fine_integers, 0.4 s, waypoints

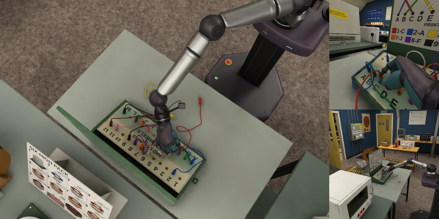R 759 -44 904, 7 65 -76, 87 33 36, 0, tips 17 36 125, 21 57 126, 7 45 62, -10 43 56, -22 41 51. Base. Camera 993 70 2192, -25 -20 -95, -60 80 -1
75915,-4415,90450,-13941,-23028,-9058,47,1734,3569,12451,2067,5698,12635,667,4533,6211,-1024,4329,5628,-2162,4133,5083,0,0,0

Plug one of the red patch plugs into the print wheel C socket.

76009,-4167,89376,-13744,-23265,-9555,16,1768,5903,11550,2014,3352,11551,660,4491,6287,-1037,4347,5614,-2118,4136,5069,5,-2,0
